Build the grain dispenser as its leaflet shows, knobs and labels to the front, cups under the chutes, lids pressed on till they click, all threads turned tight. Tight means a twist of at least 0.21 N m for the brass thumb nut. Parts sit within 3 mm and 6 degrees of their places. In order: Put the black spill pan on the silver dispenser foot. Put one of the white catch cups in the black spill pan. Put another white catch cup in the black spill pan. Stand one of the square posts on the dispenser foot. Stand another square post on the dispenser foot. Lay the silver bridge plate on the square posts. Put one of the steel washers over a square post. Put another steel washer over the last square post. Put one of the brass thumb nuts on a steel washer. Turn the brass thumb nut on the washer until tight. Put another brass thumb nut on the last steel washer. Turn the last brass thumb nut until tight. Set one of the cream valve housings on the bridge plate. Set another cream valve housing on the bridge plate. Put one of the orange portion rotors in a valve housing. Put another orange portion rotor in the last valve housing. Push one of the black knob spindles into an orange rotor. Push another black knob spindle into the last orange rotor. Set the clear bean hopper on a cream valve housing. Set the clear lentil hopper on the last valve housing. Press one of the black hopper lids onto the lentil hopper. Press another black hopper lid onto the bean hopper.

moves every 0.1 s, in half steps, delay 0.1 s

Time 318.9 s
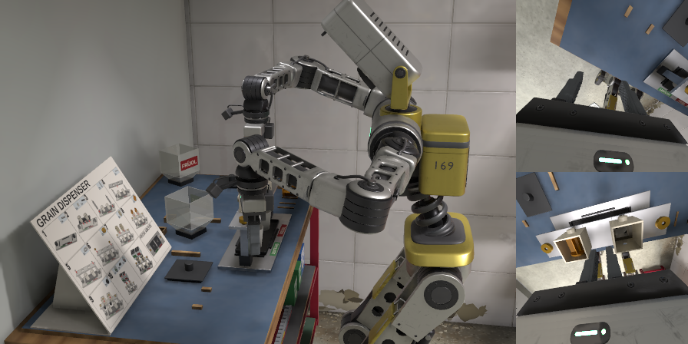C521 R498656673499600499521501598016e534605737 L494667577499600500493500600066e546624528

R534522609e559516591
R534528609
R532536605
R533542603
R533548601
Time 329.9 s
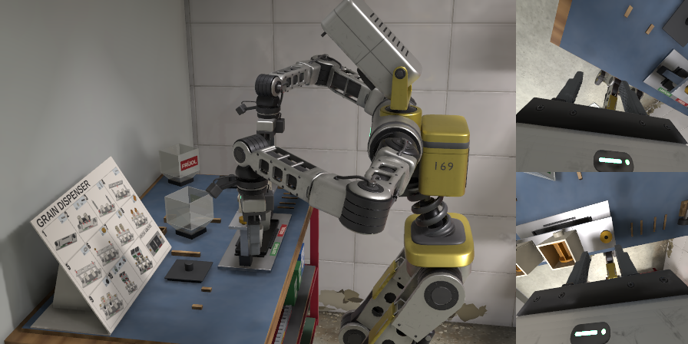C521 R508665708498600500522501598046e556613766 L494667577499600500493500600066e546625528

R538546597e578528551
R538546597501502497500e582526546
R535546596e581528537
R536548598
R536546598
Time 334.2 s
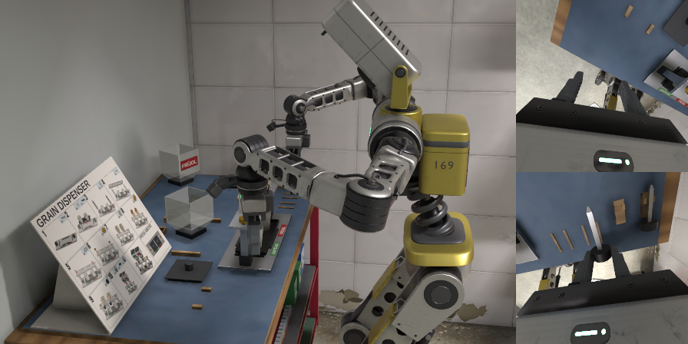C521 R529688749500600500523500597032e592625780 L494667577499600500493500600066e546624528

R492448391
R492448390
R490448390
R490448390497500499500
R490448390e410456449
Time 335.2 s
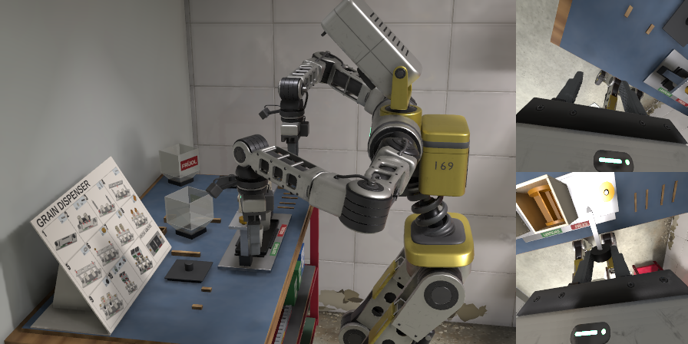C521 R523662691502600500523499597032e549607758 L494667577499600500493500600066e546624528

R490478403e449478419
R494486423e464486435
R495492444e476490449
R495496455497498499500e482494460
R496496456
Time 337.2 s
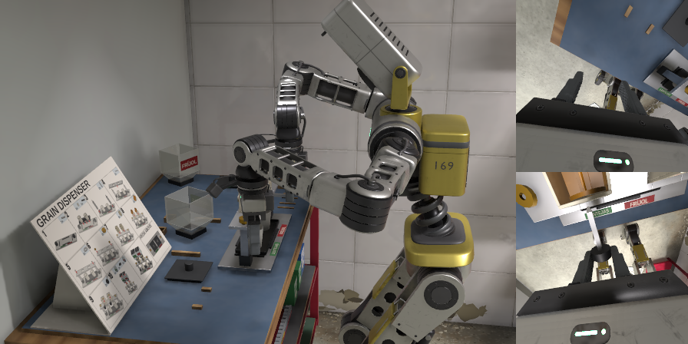C521 R519672649503600499522500598032e528607720 L494667577499600500493500600066e546624528

R500506500
hold
hold
hold
R496500501499500496500
R493500503498500494500
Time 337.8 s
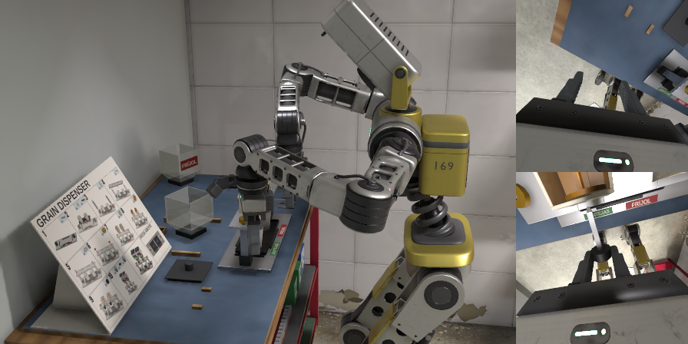C521 R519674649503600499522500598032e528608720 L494667577499600500493500600066e546624528

R491500504
R491500504
R490500502
R488500502
R490500502
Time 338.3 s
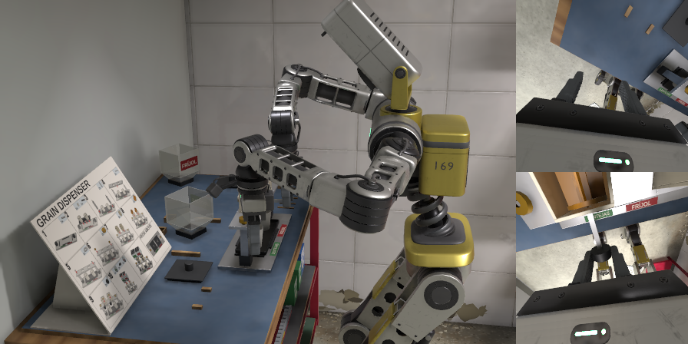C521 R516674650506600498522501598032e527609721 L494667577499600500493500600066e546624528

R490500502
R488500502
R489500504
R491500504
R490500502
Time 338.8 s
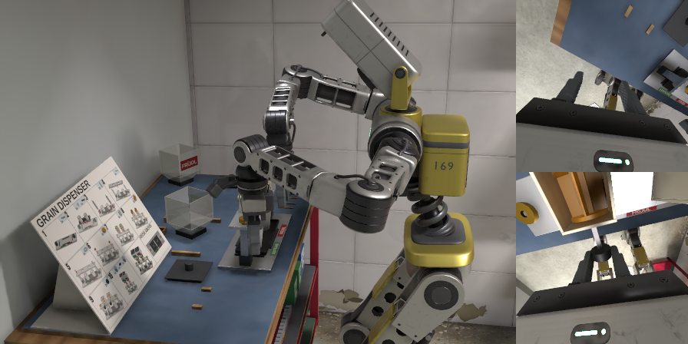C521 R514674651506600498522501598032e527609721 L494667577499600500493500600066e546624528

R490500502
R490500502
R488500502
R488500502
R490500502
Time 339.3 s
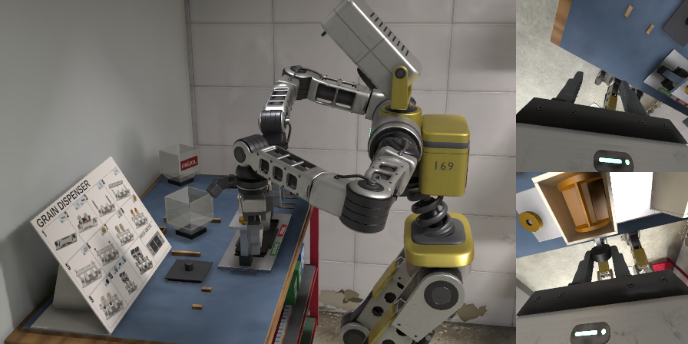C521 R511674651506600498522501598032e527610721 L494667577499600500493500600066e546624528

R490500502
R490500502
R490500502
R488500502
R488500502
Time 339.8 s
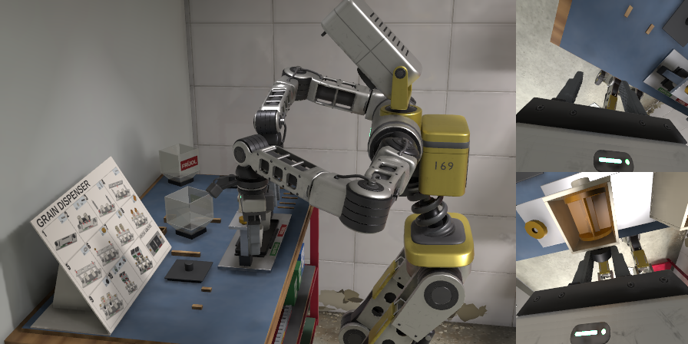C521 R508674652506600498522501598032e527611721 L494667577499600500493500600066e546624528

R490500502
R490500502
R490500502
R490500502
R488500502
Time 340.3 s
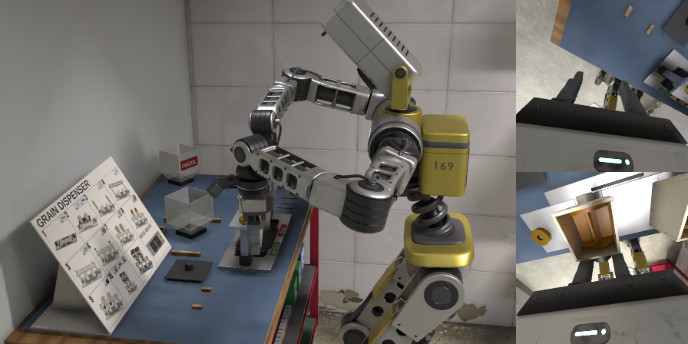C521 R505674653506600498522501598032e527611721 L494667577499600500493500600066e546624528

R491500504
R494500502
hold
hold
hold
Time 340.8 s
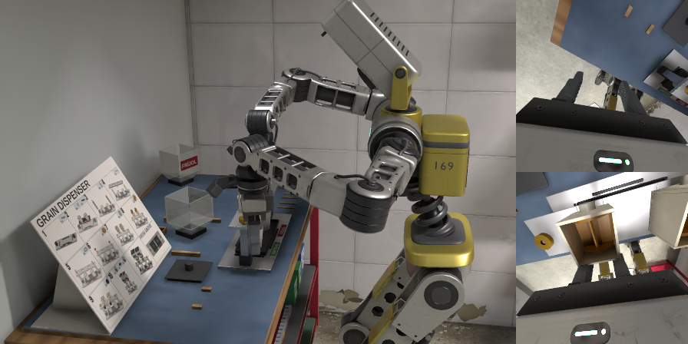C521 R503674653506600498522501598032e527612721 L494667577499600500493500600066e546624528

R500500500502500499512
hold
R498500501500500500500
R499496503
R501484502
R500468500
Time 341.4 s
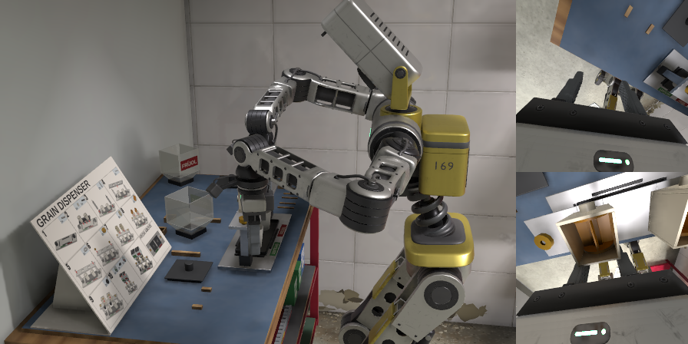C521 R503673653506600499522500598044e527611721 L494667577499600500493500600066e546624528

R500448500
R501434504500504500500
R505436518500514500500
R509446533500524500503e520462531
R511468551500534500500
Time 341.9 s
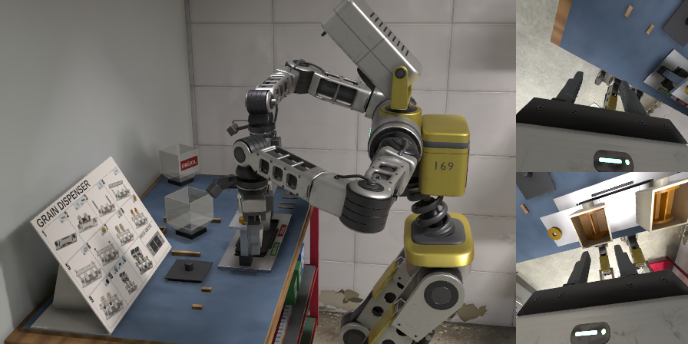C521 R503660655505600498527500596044e529605722 L494667577499600500493500600066e546624528

R514488565500546500500
R517504582500558500500
R522512595502568499500
R523516605502574499500
R524520611503578501500
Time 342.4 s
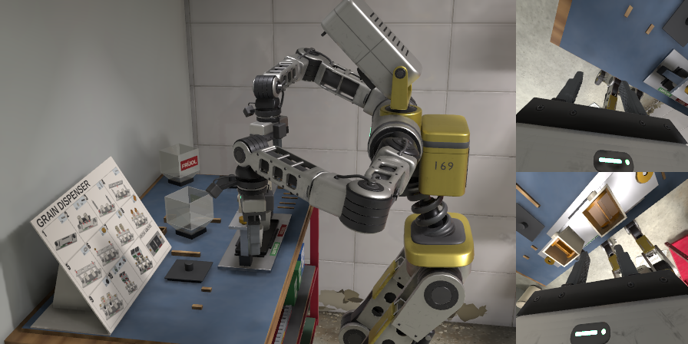C521 R509657677503600496573500568047e542601746 L494667577499600500493500600066e546624528

R524526613503580501500e574504587
R526528612502580499500e580506580
R525532610502580499500
R525536608502578499500
R525538608502576499500
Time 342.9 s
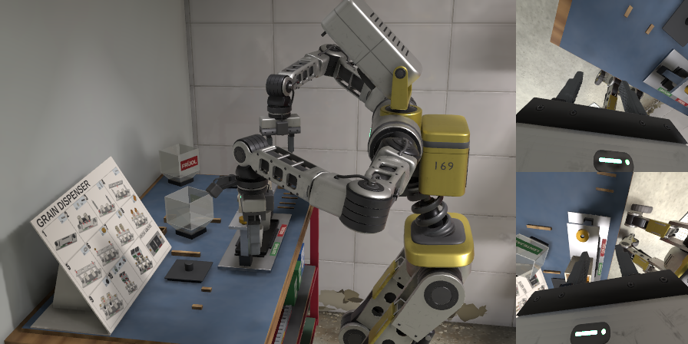C521 R515664705500600496600500506047e559603764 L494667577499600500493500600066e546624528

R525540608502576499500
R525542608504576499500
R525542608503576497500
R523542609501576497500
R525542608502576499500e577532517
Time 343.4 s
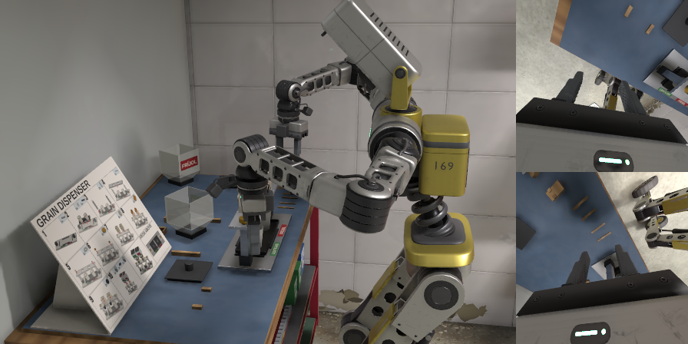C521 R523676738499600498573499432047e587617779 L494667577499600500493500600066e546624528

R525542608504576499500
R523540605502576499500
R523538598501570497500
R521532586501560497500
R515526567502546499500
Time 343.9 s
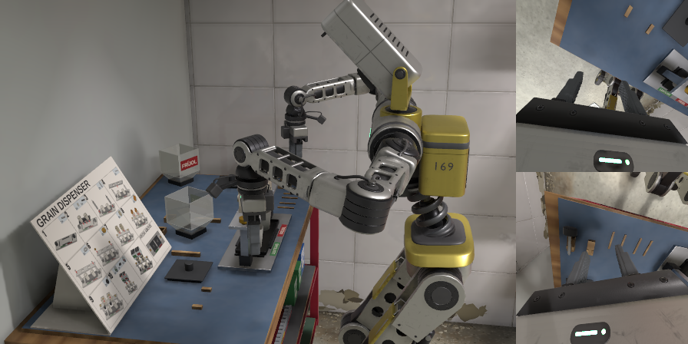C521 R531687766500600499512499401047e602625780 L494667577499600500493500600066e546624528

R512524553502538499500
R509526546502532499500
R509532539502526499500
R506532526500518500500
R503530514500510500500
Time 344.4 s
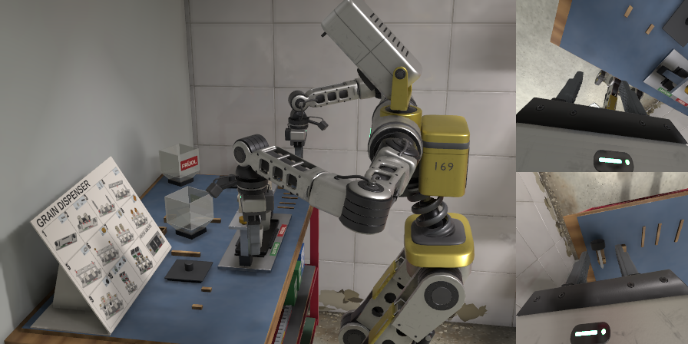C521 R534695779500600500480500402047e605628780 L494667577499600500493500600066e546624528

R500518506
hold
hold
hold
hold
R499512498498500501500
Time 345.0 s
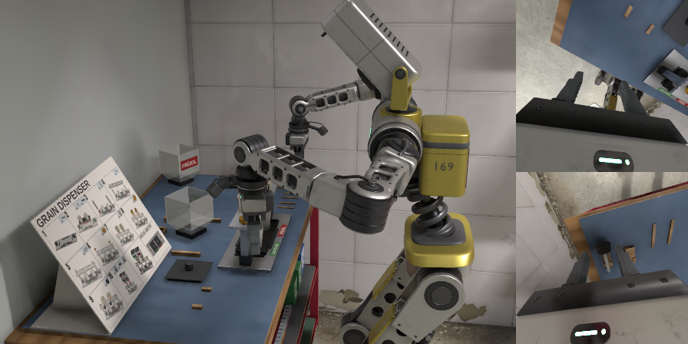C521 R534698781500600500477500403047e604628780 L494667577499600500493500600066e546624528

R499528498494498502500
R499538498494498502500
R501540497494500500500
R501530497
R500518500
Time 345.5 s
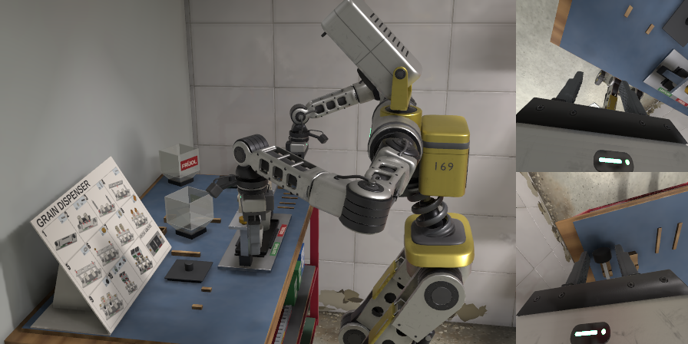C521 R534707780499600495478495403047e602628780 L494667577499600500493500600066e546624528

hold
hold
R500500500501500502460
R500500500500500500460
R500500500500500500460
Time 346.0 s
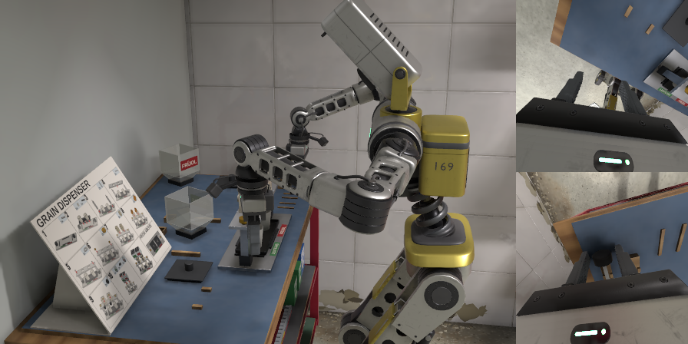C521 R534708780499600495478495403032e602628780 L494667577499600500493500600066e546624528

R500500500500500500490
R500500500500500500490
R500500500500500500490
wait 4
R500484500506500500500
R499466498510500498500
R500448483
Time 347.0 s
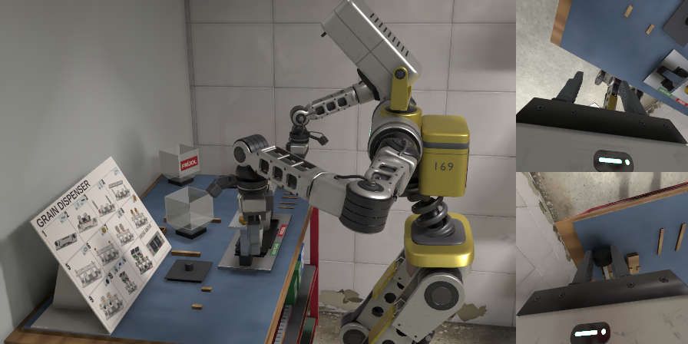C521 R534704780499600499478499402032e603628780 L494667577499600500493500600066e546624528

R498440467
R498446449
R496456435499500498500
R494458417
R491456400499500498500
